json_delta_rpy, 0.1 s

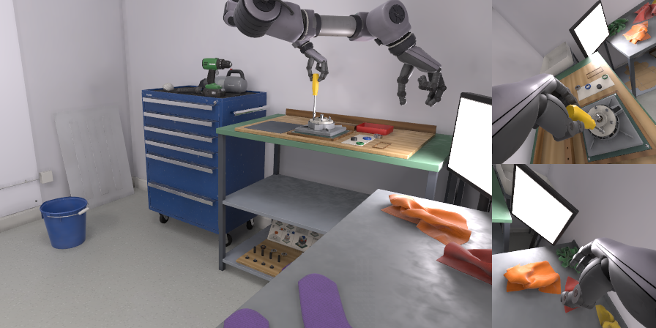R 380 -400 1120, 0 0 -100, 98 -17 0, 53, tips 15 13 124, 24 81 125, 5 81 126, -11 40 66, -27 38 59. L 399 448 1110, -2 -3 -100, -83 56 0, 21, tips 14 -25 124, 22 -61 125, 5 -61 124, -12 -43 55, -28 -40 51. Base. Camera -215 -1330 1243, 15 95 -29, 99 -15 1

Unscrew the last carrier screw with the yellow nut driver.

{"left": {"position": {"x": -0.4, "y": -0.5, "z": 1.1}, "rotation": {"roll": 0.0, "pitch": 0.0, "yaw": 10.3}, "grip": 0.06}}
